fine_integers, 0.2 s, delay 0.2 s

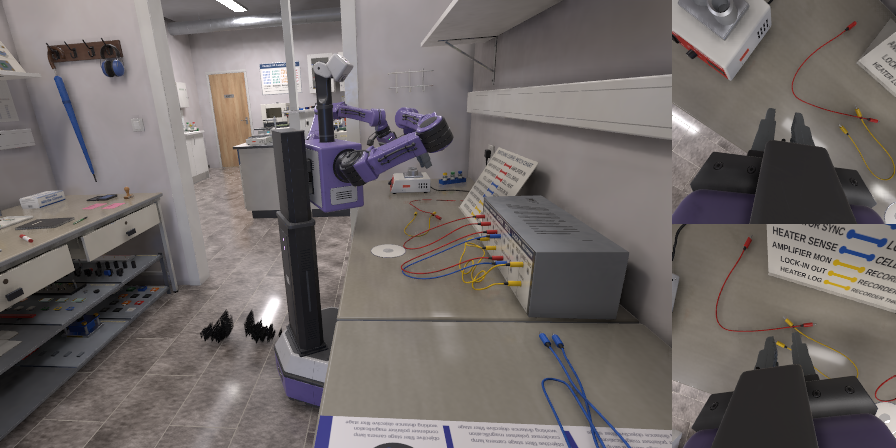R 425 -130 225, 43 0 -90, 1 -100 0, 23. L 426 131 223, 42 0 -91, 0 -100 0, 25. Base. Camera -453 -1434 486, 32 89 -31, 93 -36 -6
42468,-13013,22512,-30619,-95,-6900,2347,42593,13053,22284,30655,25,6832,2539,0,0,0

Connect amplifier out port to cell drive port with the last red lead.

42708,-13299,22400,-30601,-89,-6866,2347,42878,12834,22193,30687,29,6798,2539,39,-3,-1755
